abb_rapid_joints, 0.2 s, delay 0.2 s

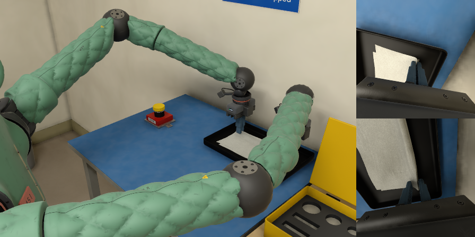R joints 91 1 -91 53 91 -89 115, 962 160 28, 0 1 -100, 89 45 0, 18. L joints -61 136 46 91 111 -68 -28, 857 366 25, 0 0 -100, 89 46 0, 2. Torso joints 536. Base. Camera 370 -763 739, 19 86 -48, 97 -23 -4
T_ROB_R: MoveAbsJ [90.6,0.9,-91.1,52.6,91.1,-88.8,114.9], vmax, fine, tool0;
T_ROB_R: g_MoveTo 18.2;
T_ROB_L: MoveAbsJ [-61.4,135.9,46.1,90.7,111.1,-67.6,-28.2], vmax, fine, tool0;
T_ROB_L: g_MoveTo 2.0;
Set_torso [536.4];
Set_base [0.0,0.0,0.0];

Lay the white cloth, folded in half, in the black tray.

T_ROB_R: MoveAbsJ [90.6,1.0,-91.1,52.7,91.1,-88.8,115.0], vmax, fine, tool0;
T_ROB_R: g_MoveTo 26.0;
T_ROB_L: MoveAbsJ [-61.4,135.9,46.0,90.8,111.0,-67.5,-28.1], vmax, fine, tool0;
T_ROB_L: g_MoveTo 26.0;
Set_base [0.0,0.1,0.0];
